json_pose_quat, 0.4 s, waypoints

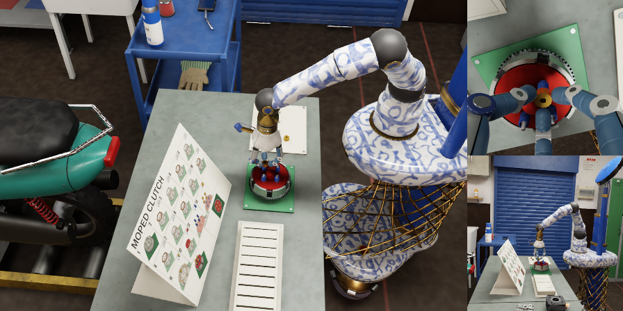R 511 83 110, -1 -1 -100, -88 -47 1, 20, tips 0 -19 147, 14 9 146, -17 7 146. Base. Camera 735 972 1212, -9 -64 -76, -99 15 -1
{"arm": {"position": [0.511, 0.083, 0.110], "rotation": [0.004, 0.858, -0.514, -0.001], "gripper": 0.020, "thumb": [0.000, -0.019, 0.147], "index": [0.014, 0.009, 0.146], "middle": [-0.017, 0.007, 0.146]}, "base": [0.000, 0.000, 0.000]}

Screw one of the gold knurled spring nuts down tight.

{"arm": {"position": [0.511, 0.083, 0.111], "rotation": [0.002, 0.997, -0.072, -0.001], "gripper": 0.025, "thumb": [0.000, -0.020, 0.146], "index": [0.018, 0.011, 0.146], "middle": [-0.018, 0.009, 0.146]}}
